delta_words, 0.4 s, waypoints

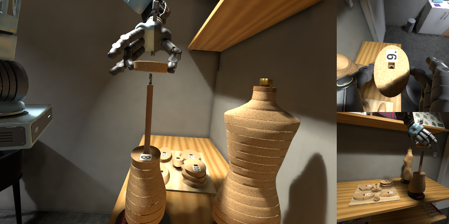R -52 -37 512, 3 71 -71, -100 -1 -5, 82, tips 0 -57 176, 30 95 176, 0 49 178, -30 102 174. Camera 449, 1 17 98, 100 -7 0

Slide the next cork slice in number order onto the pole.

R down 40 tipaway 0 close 15t500529496i500501499m500458489r500506496
